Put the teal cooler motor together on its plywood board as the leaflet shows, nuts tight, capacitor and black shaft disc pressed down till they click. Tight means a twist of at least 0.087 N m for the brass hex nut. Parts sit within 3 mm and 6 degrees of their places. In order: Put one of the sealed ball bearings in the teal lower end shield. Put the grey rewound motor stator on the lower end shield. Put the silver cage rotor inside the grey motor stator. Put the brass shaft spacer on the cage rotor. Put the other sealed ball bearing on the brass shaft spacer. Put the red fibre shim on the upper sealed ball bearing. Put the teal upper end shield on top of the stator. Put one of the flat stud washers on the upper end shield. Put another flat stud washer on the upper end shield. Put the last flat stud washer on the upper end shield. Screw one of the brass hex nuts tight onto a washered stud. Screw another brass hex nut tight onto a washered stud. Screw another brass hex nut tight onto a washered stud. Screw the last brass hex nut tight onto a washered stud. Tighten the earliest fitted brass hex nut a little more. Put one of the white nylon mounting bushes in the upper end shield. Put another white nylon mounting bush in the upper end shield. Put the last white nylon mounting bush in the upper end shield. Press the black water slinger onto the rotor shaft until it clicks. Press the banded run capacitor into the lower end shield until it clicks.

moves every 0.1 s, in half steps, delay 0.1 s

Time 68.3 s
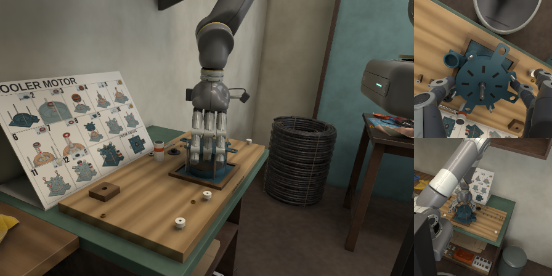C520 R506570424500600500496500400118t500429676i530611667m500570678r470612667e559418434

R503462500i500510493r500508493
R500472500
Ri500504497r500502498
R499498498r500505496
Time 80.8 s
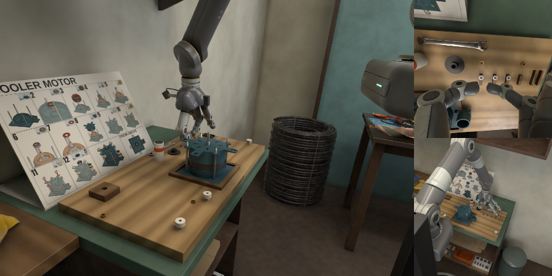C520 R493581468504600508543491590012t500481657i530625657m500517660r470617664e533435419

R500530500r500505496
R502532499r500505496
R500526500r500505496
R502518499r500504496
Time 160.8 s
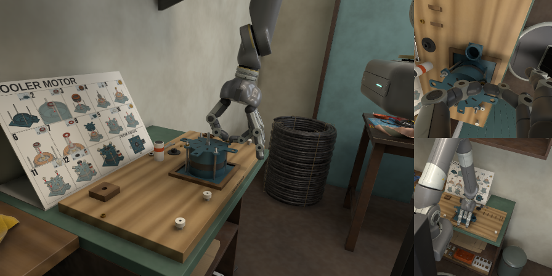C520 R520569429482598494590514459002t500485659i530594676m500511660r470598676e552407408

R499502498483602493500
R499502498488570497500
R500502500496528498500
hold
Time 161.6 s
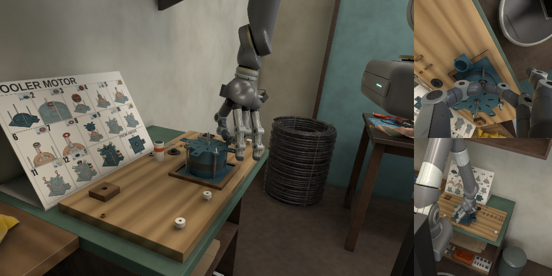C520 R520569429482598494549504413002t500486658i530594676m500511660r470598676e547409400

R502502499510450503500t500498500m500502500
R502502499513424505500t500497500m500503500e519494530
R500502500516402506500
R501500502519392506500i500504498m500502500r500503498
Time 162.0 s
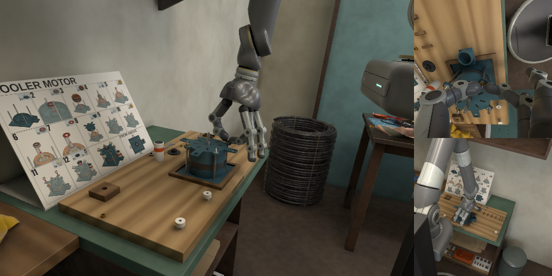C520 R520569429482598494582511444007t500483658i530594676m500513660r470598676e549408404

R500500500520390508500t500499500
R500500500520390508500e533496546
R501498502519390506500
R500498503519390506500t500501500i500504498r500504498
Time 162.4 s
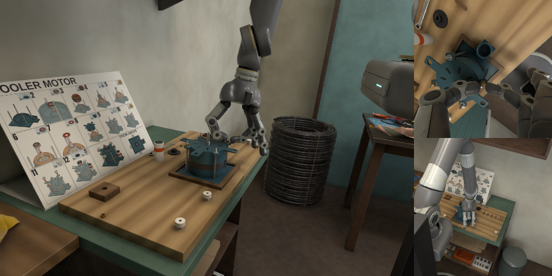C520 R520569429483598494595518526009t500482658i530597674m500515660r470600674e555407412

R498500501517390507500i500507497r500506497
R500500500517390507500i500512493r500513492
R500500500520390508500i500514492r500516489
R500500500519390506500i500514491r500515489
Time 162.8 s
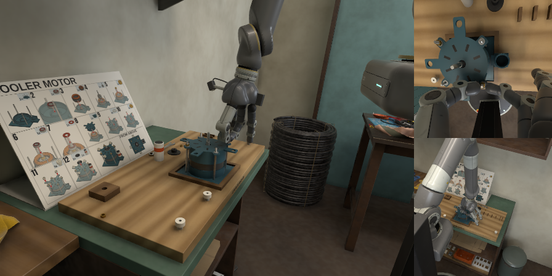C520 R520569430483598494540513591008t500483658i530607670m500515660r470609669e560407419

R500500500519392506500i500511493r500511492
R499500498517392507500i500510492r500506495
R500500500517390507500r500504497
R498500501519390506500i500504496
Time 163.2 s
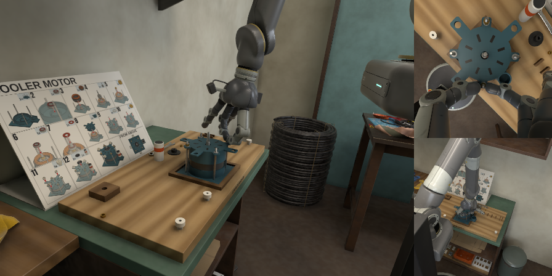C520 R520569430482598494458498591008t500483658i530621660m500515660r470623659e563408424

R500500500520392508500
R499500498520392508500
R500500500519392506500i500501499
R500500500519390506500
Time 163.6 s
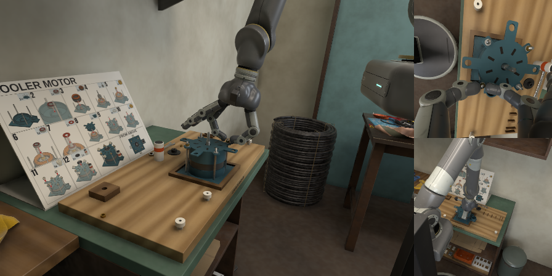C520 R520569429482598494405484527008t500483658i530624657m500515660r470625657e566408427

R502500499519390506500
R502500499519392506500
R500500500520392508500
R500500500520390508500
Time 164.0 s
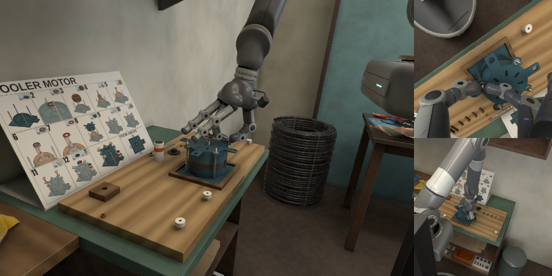C520 R520569429482598494419482444008t500483658i530624657m500515660r470625657e568409431

R502500499519390506500
R503500500519392506500
R501500502520392508500
R500500500520390508500
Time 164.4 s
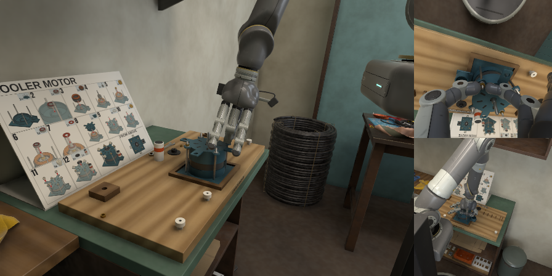C520 R520569429482598494490492401008t500483658i530625657m500515660r470625657e572411435

R500500500519396506500
R500500500512434503500
R500500500504478502500
hold
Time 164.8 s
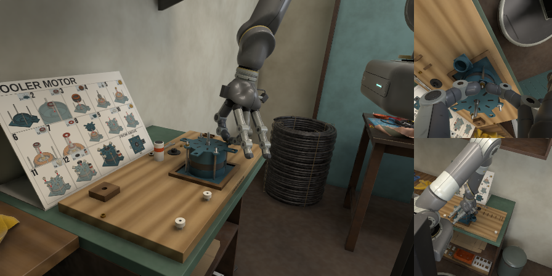C520 R520569429482598494550504414008t500483658i530625657m500515660r470625657e577413440

hold
R501500502t500504500m500496500
Rt500505500m500495500
R501498502497512500500t500505500m500495500
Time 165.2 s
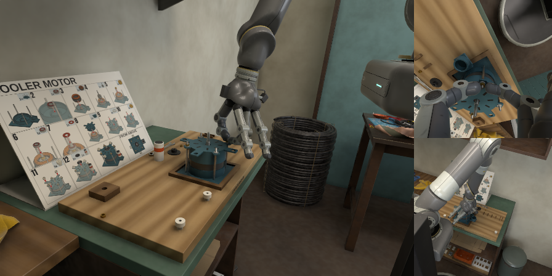C520 R520569429482598494550504413005t500485658i530625657m500513660r470625657e577413440

R500498500493528497500t500500499m500499499
R500502500489564495500t500502497i500498502m500495496r500499501
R499502498483596493500t500503497i500497503m500494496r500496503
R497500500480610492500t500504497i500495504m500492496r500494505
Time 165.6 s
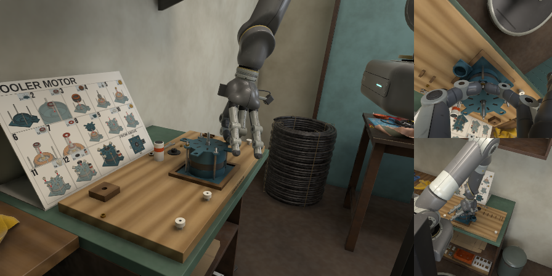C520 R520569429482598494516497401004t500485658i530624657m500512660r470624657e575412439

R498500501480612492500t500505498i500493506r500494505
R498500501480612492500i500492506m500491495r500492506
R498500501481612494500t500506498i500493505m500490495r500492506
R498500501481612494500t500506497i500492505m500489494r500492505
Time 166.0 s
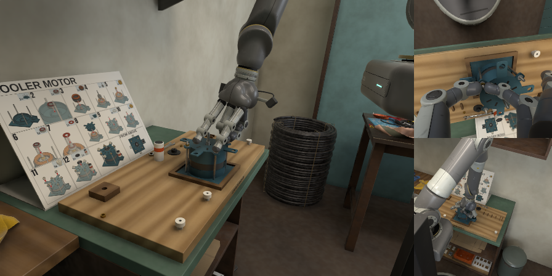C520 R520569429482598494435484426004t500485658i530616664m500513661r470616664e571410434

R498500501480612492500i500493505m500488493r500492505
R500500503480612492500t500507496i500494504m500487492r500493505
R500502503480612492500i500494504r500492505
R500502503479612495500t500508496i500492504m500486492r500493504
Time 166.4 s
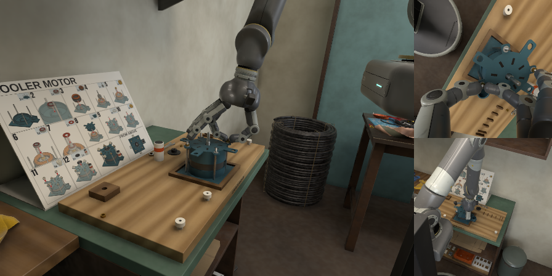C520 R520569429483598494402483504004t500486658i530608669m500512661r470607670e567409429

R500502503479612495500t500508495i500492504m500485491r500496502
R501502502480612492500i500493504r500496502
R501502502480612492500t500509495i500495503r500495502
R501502502480612492500i500495503m500486492
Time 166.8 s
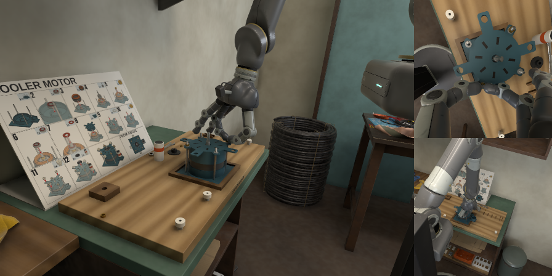C520 R520569430483598494440494580003t500485658i530599674m500512660r470600674e564408426

R503502500480612492500r500496502
R503502500481612494500
R502502499481612494500
R502502499480610492500
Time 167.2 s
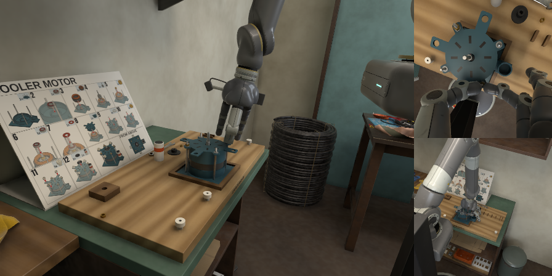C520 R520569430482598494523510597002t500485659i530595676m500511660r470596676e562408422

R502502499478610493500
R500502500480612492500
R500502500480612492500
R500502500480612492500
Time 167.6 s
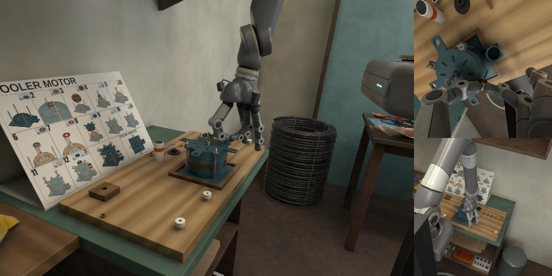C520 R520569430483598494589519543002t500485659i530595676m500511660r470595676e557407416

R500502500480612492500e475504469
R500504500480612492500
R500504500481610494500
R500502500481608494500
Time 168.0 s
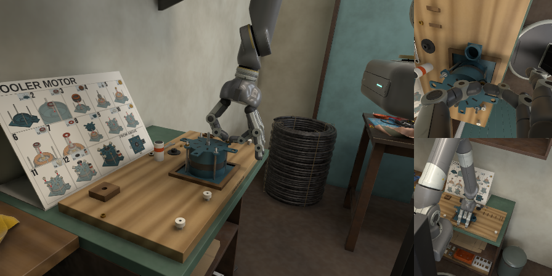C520 R520569429482598494589514457002t500485659i530595676m500511660r470595676e552408408

R500502500483600493500
R500504500488566494500
R501504502495524496500
hold
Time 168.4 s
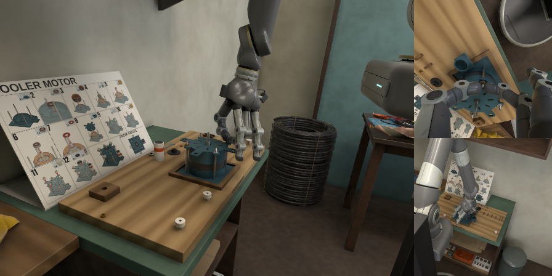C520 R520569429482598494548504413002t500486658i530595676m500511660r470595676e547409401

R501504502500498500500
hold
hold
R500500500500500500500
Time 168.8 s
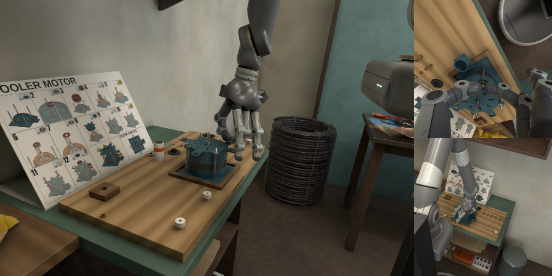C520 R520569429482598494548503412002t500486658i530595676m500512660r470595676e547409401

hold
hold
hold
Ri500499500m500487493r500499500
R500502500500496500500t500504498m500494497
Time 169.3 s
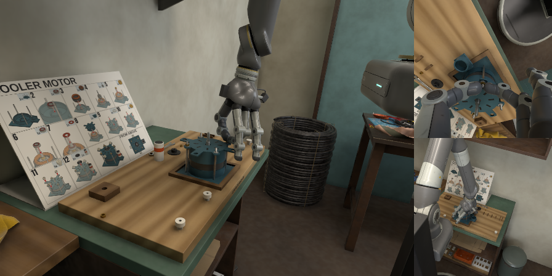C520 R520569429482598494547503412002t500486658i530595676m500512660r470595676e547409401

R501504502500490500500t500499500i500501500m500500501r500501500
R501504502506472501500t500498500i500501500m500502500r500501500
R503504500510452503500t500497500m500503500
R502502499513424505500
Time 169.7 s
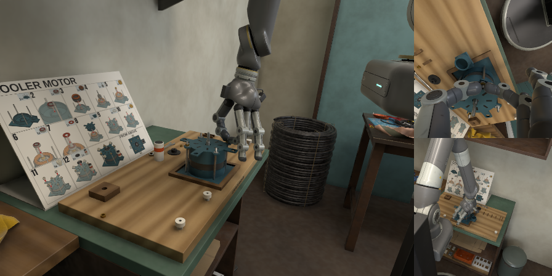C520 R520569430482598494560506420005t500485658i530596676m500513661r470596676e547409402

R500500500516400506500
R500500500519390506500t500499500
R500500500520388508500
R501498502520386508500
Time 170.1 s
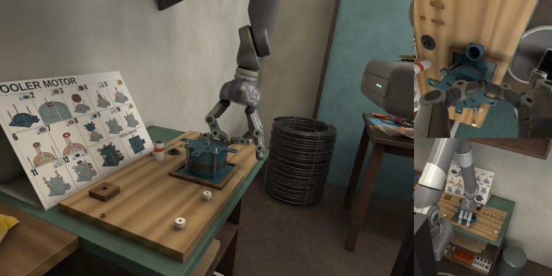C520 R520570430483598494598516485008t500483658i530596676m500515661r470596676e551408408

R501498502520386508500
R500500500520388508500
R500500500520388508500
R498500501519386506500
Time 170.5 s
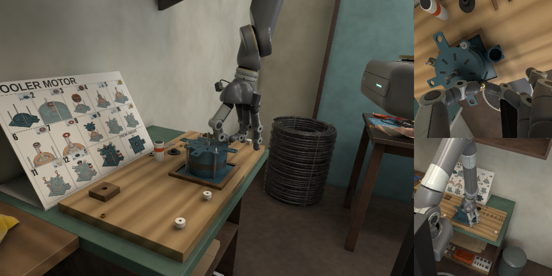C520 R520570430482598495572517567009t500482658i530596676m500515661r470596676e557407416

R500500500519386506500
R500500500517388507500
R500500500517388507500t500501500i500512494r500512494
R498500501520388508500i500517491r500517490
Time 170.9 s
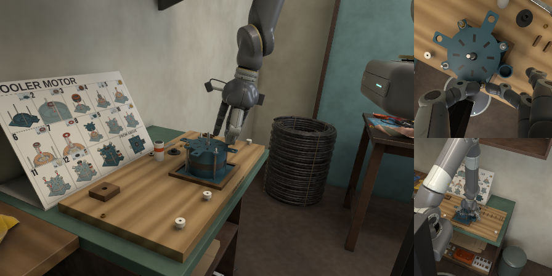C520 R520569430482598494493505600009t500482658i530596676m500515661r470596676e561408422

R499500498520388508500i500520487r500516490
R499500498520386508500i500517488r500514490
R500500500520388508500r500513490
R500500500519388506500i500508494r500510492
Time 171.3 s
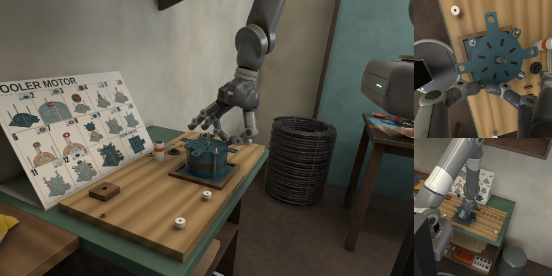C520 R520569430482598494419489557008t500483658i530619662m500515661r470616664e565408426

R500500497519392506500r500506495
R500500500512432503500i500502498r500503497
R500500500506476501500i500502498
Rr500501499
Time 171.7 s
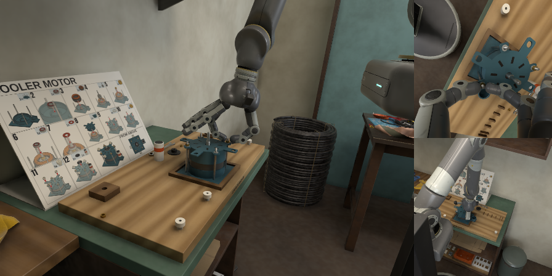C520 R520569430482598494402482496008t500483658i530622659m500515661r470624658e567409429

Ri500503497
Rt500504499m500496499
R501500502t500505499m500494499
R501498502498502501500t500505500
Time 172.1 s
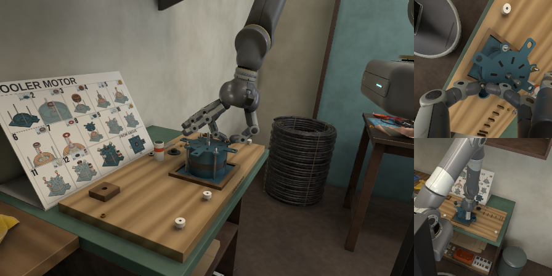C520 R520569430482598494402482496005t500485658i530622660m500513660r470625657e566409428

R500498500497510500500t500500499i500503497m500498499
R500500500494524499500t500503497i500501499m500494496r500496503
R500500500490556497500t500506495i500497502m500489492r500493506
R501500502484586494500t500508495i500494505m500487492r500492506
